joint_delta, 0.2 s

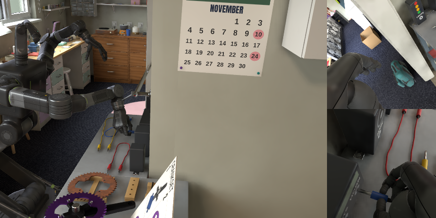R joints 94 20 -88 76 -119 96 -21, 633 -116 875, 41 30 -86, -4 -94 -34, 1, tips 16 35 106, 19 58 109, 6 45 63, -10 43 56, -22 42 51. L joints 54 115 -8 122 112 -80 26, 314 394 1129, 0 0 -100, -100 0 0, 96, tips 15 12 123, 21 -106 124, 4 -106 125, -13 -107 122, -28 -104 102. Torso joints 216. Base. Camera 895 -1562 1578, -6 93 -36, 100 8 4

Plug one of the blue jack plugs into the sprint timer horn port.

R501493500483500495490499t504519488i504482487m500500500r500500500l500500500 B500500500
